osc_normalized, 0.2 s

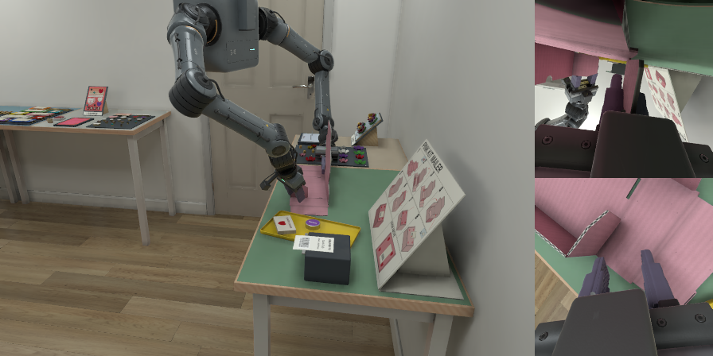R 361 -131 41, 2 54 -84, 90 -38 -22, 40. L 372 145 39, 27 -88 -39, 96 29 0, 7. Base. Camera 846 -1294 605, -42 83 -37, 89 45 -1

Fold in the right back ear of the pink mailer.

[0.254, -0.029, -0.005, 0.080, 0.109, -0.181, 0.99, 0.000, 0.000, 0.000, 0.000, 0.000, 0.000, 1.00, 0.000, 0.000, 0.000]
